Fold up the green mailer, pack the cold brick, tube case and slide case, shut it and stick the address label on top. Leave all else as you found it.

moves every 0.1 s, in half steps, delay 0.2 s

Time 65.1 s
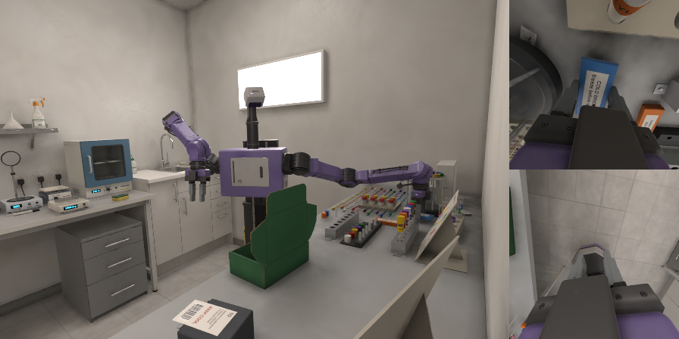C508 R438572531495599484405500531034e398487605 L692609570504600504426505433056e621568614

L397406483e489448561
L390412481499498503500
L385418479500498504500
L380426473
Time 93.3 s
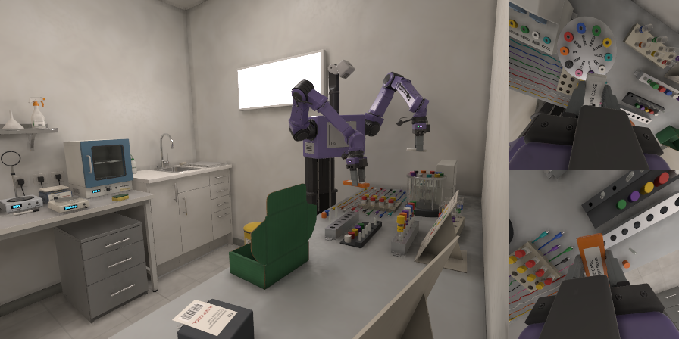C508 R622572577506599489415500447041e560458594 L704535598504600499461501408033e705439672

B499500499
B492500495
B478500488
B463501479
R494494511 B451501471
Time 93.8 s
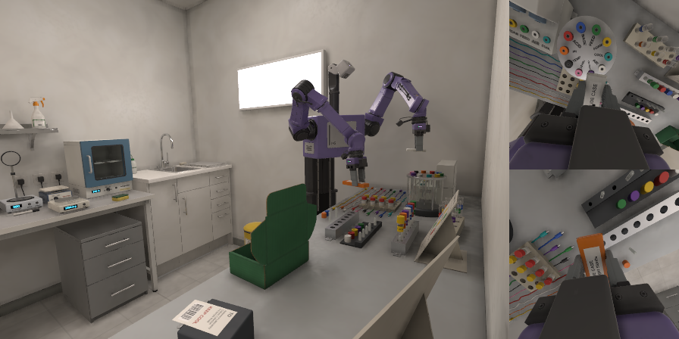C508 R622572578506599490415500447041e559458595 L704535598504600500461501408033e705439673

B444502467
R494496507 B442502466
L500500500 B445502468
B452501475
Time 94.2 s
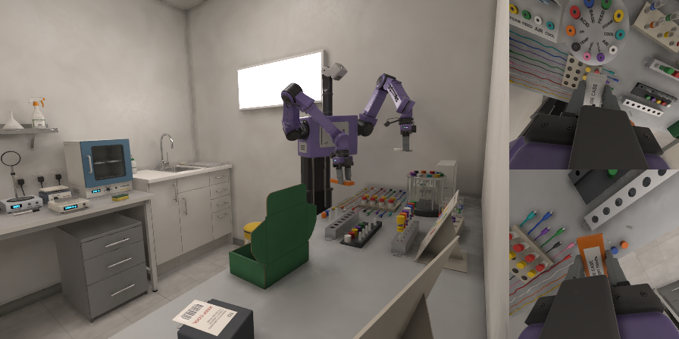C508 R608572597506599489411500453041e547458618 L691535611504600499454501411033e698439684

B463501481
B478501488
R504502494 L502502495 B492500494
L502504490 B500500494
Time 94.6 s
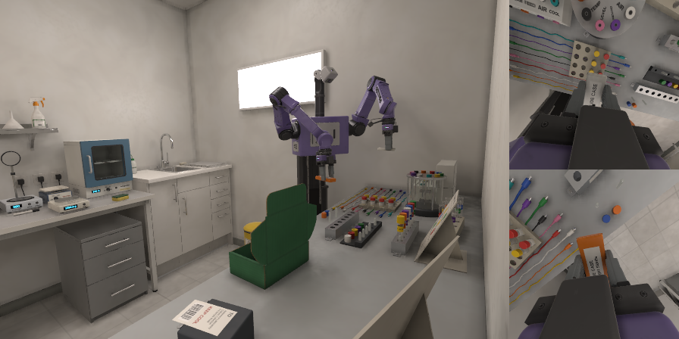C508 R594571618505599488408500461041e535458643 L678535625504600498447501415033e691439697

B502500486
B502500475
R496498506 B502500465
R494496507 B501500456
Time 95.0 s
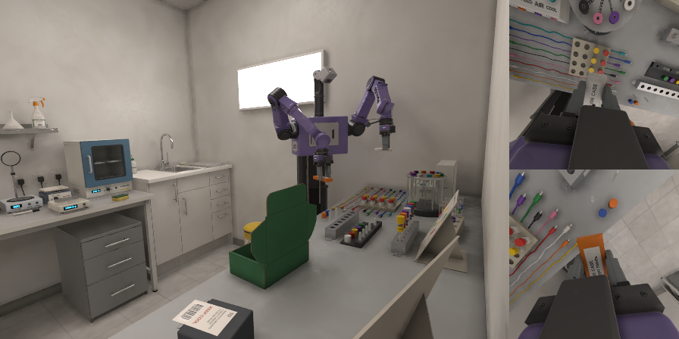C508 R591572619504599489407500464041e533458647 L675535624504600499444501417033e690439697

L494498502 B501500447
R497500499 L497500497 B502500440
B503500434
B503500429
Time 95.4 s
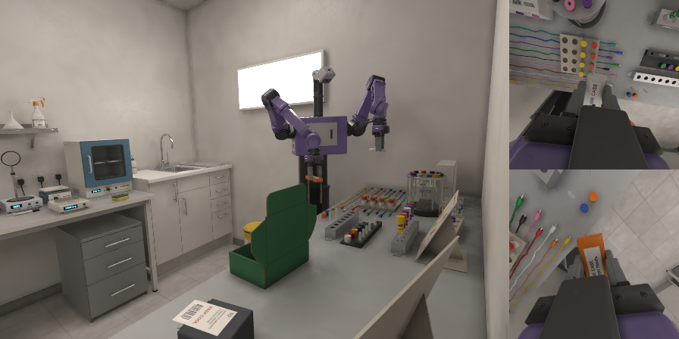C508 R575571622503599488403500478041e520458660 L659535615504600498433501426033e683439682

B502500425
R497498503500502500500 B502500421
B503500419
B503500417
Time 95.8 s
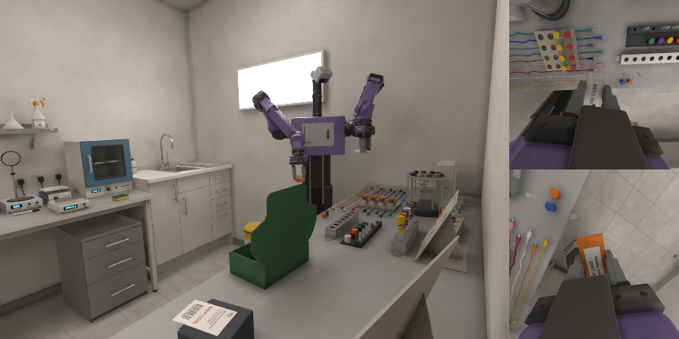C508 R556572628500599488400500496041e510458673 L637535605503600498420501440033e674439668

B503500417
L500500500 B503500418
B503500421
B503500424
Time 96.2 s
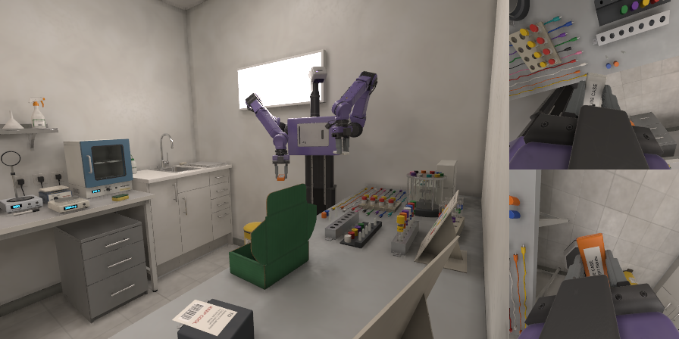C508 R533572642497599488402500521041e499458697 L606535599503600497408501461033e658439652

B503500428
R502500499 B502500434
B502500441
B502500448
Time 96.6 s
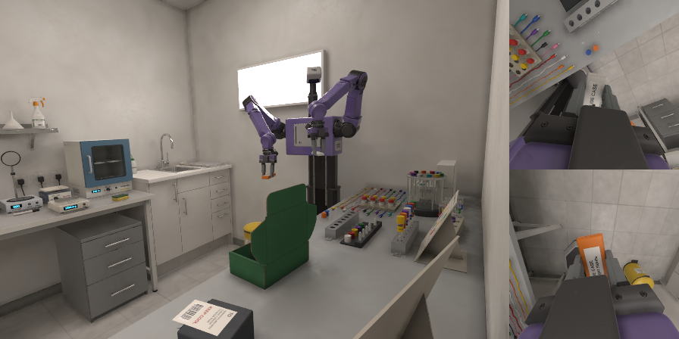C508 R515571659495599489410500543041e495458720 L577535601502600496402501483033e639439641

B502500456
L502500499 B501500465
B501500474
R502498499 L504500498 B501500483
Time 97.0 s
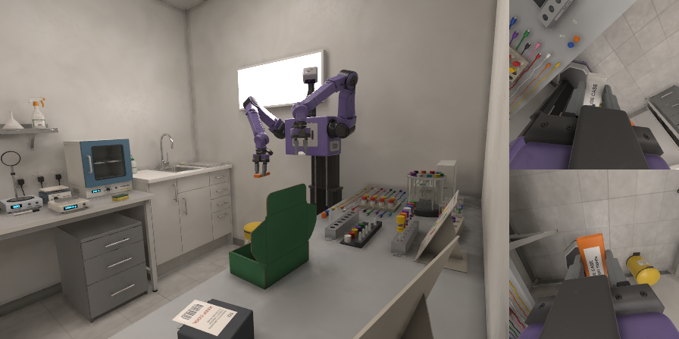C508 R505572673493599490418500557041e495458737 L557535607501600496400501498033e625439636

R503498497500498500500
L504500498 B502500498
B507500499
B513500498
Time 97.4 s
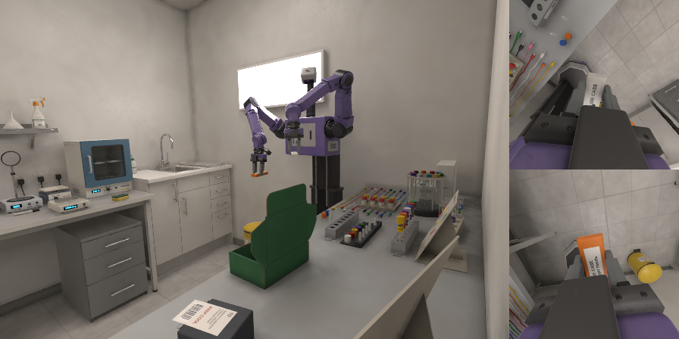C508 R502572678492599490421500561041e496458742 L550535609501600496400501504033e620439634

R497502499 B519500497
B524500495
B530500494
B535500493
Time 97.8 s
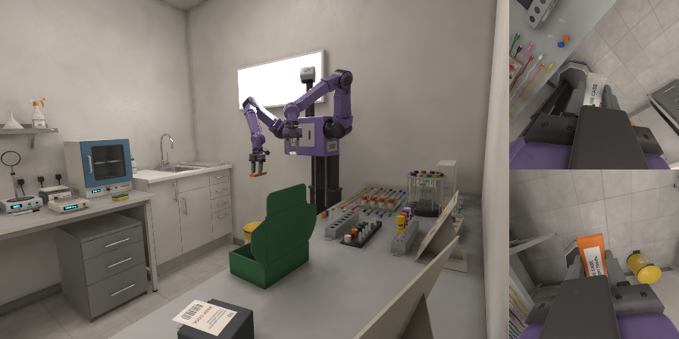C508 R499571676492599490421500561041e492458740 L547535606500600496400501504033e616439631

L499500498 B540500492
B544500491
B549500490
B553500490
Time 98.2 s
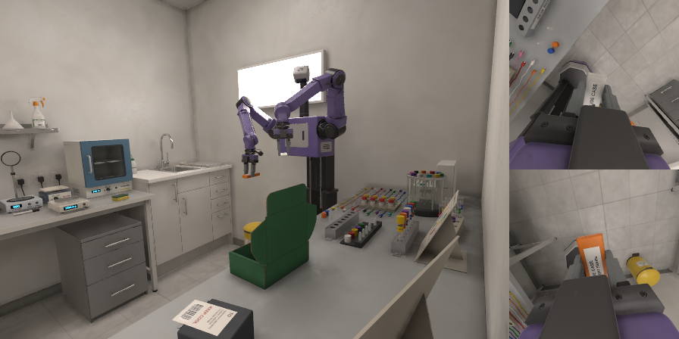C508 R487571668492599490422500562041e481458732 L534535598501600496400501506033e603439622

B557500489
B561499488
B565499487
B567499489
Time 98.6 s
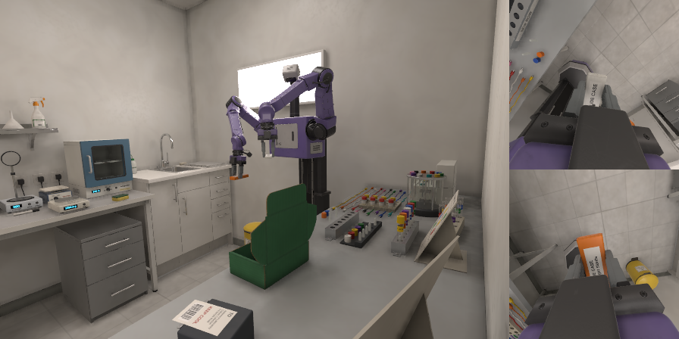C508 R468571657492599491423500564041e464458721 L513535585501600496400501509033e583439607

B569499489
B571499487
B573499487
B575499487
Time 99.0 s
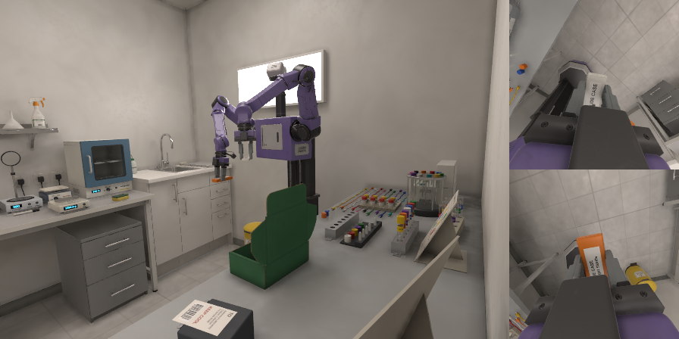C508 R444572644492599491426500567041e442458708 L486535571500600496401501513033e557439590

B576499487
B576499487
B575499487
B575499487
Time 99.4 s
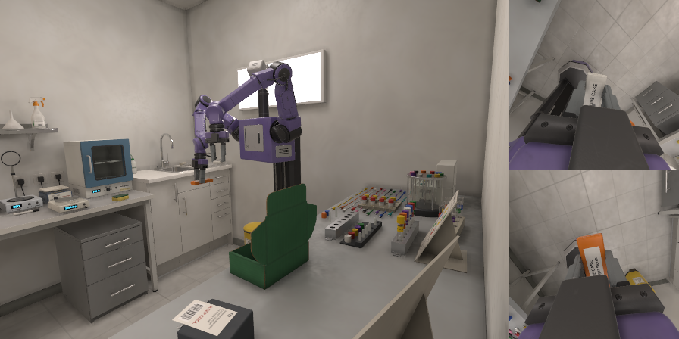C508 R412572628491599491429500570041e411458691 L451535553500600496401501517033e519439567

B574499487
B573499487
B571499488
B569499488
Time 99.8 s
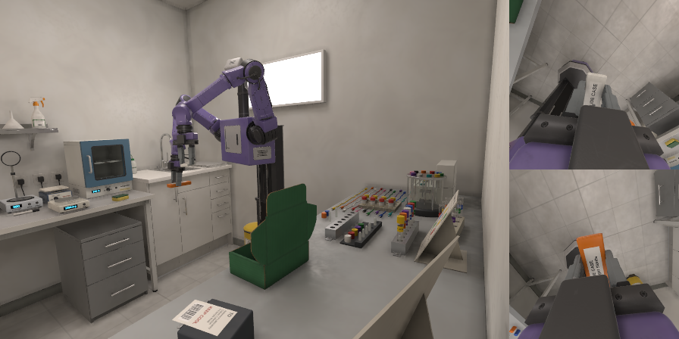C508 R387572617491599492431500573041e391458682 L423535541500600496402501521033e496439555

B566499489
B563500489
B560500490
B556500489
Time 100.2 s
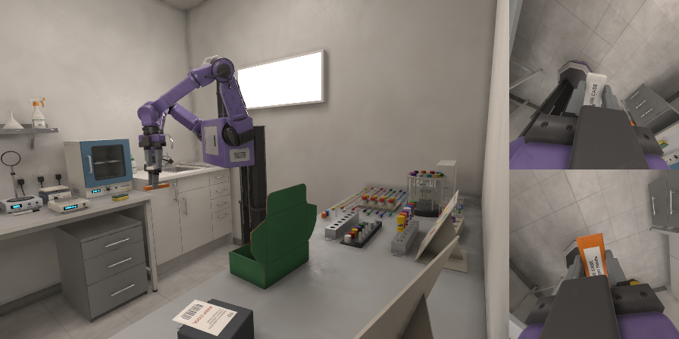C508 R360572607491599492434500575041e367458671 L393535529500600496403501524033e467439540

B552499489
B548500491
B543500493
B538500494
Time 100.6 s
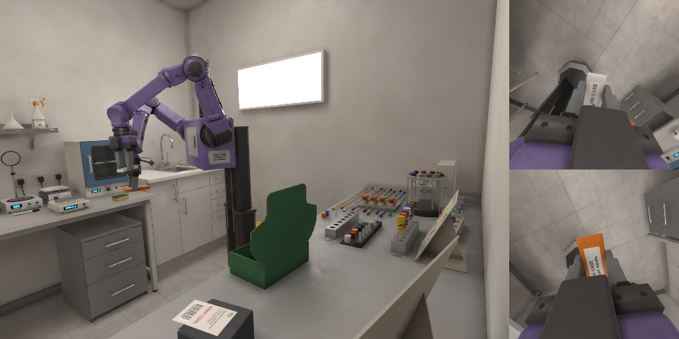C508 R338572598491599492437500577041e347458663 L369535520500600496404501527033e442439529

B533500492
B528500494
B523500495
B518500497
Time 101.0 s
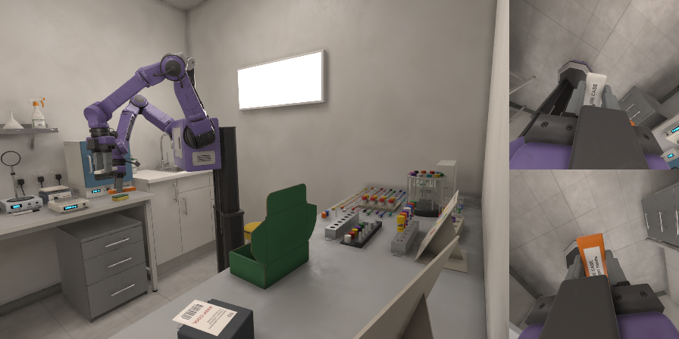C508 R323572593490599493438500579041e332458657 L352535514500600496404501529033e426439521

B512500498
hold
B502500502
B501500507
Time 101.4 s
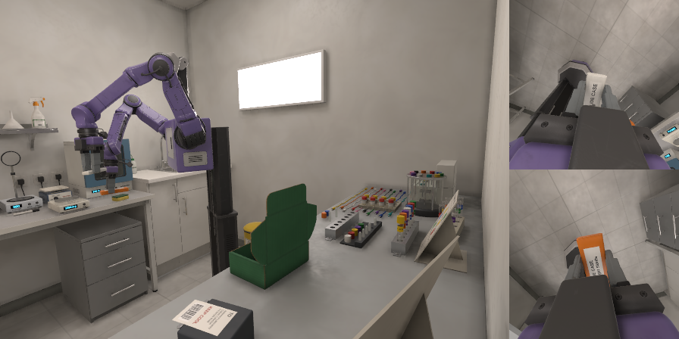C508 R315572591490599493439500579041e326458655 L343535511500600496405501530033e417439518

B502500513
B503500519
B504500525
B505500530
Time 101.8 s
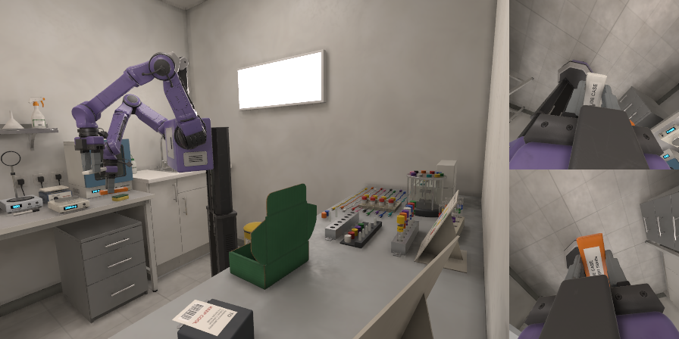C508 R315571589490599492438500578041e324458653 L345535510500600496404501529033e418439517

B506500536
R502498499 B507500541
L502500499 B508500546
R501500497 B509500551
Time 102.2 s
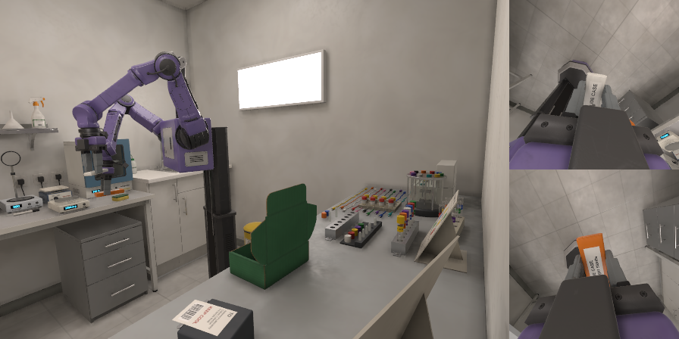C508 R315572579491599492431500573041e319458643 L351535503500600496402501520033e424439516

L501500497 B510500556
B511500561
B511501565
B512501569
